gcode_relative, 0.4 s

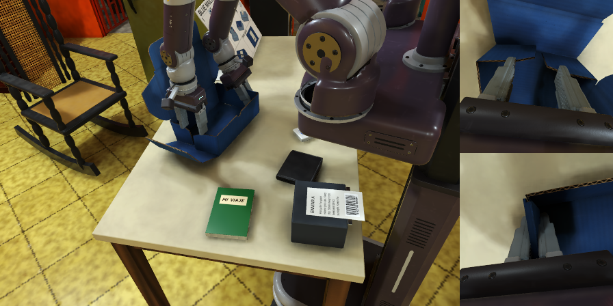R 411 -114 39, -45 -3 -89, 1 100 -4, 13. L 460 122 86, 1 -1 -100, 100 -2 1, 58. Base. Camera -73 679 634, 45 -60 -66, -85 -52 -11

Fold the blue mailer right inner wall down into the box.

T1 G91 G1 X-1.0 Y0.1 Z-12.7 A0.5 B0.0 C0.0 S10.6
T2 G91 G1 X-0.9 Y-0.2 Z0.6 A0.0 B0.0 C0.0 S59.1
